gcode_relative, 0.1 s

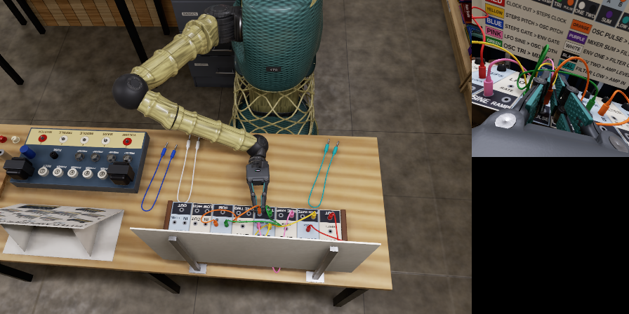R 789 -27 947, 100 9 -2, 9 -100 0, 12. Base. Camera 1233 19 2160, -46 -10 -88, -8 99 -7

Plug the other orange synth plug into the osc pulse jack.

G91 G1 X0.4 Y0.0 Z-2.4 A0.0 B0.0 C0.0 S0.0
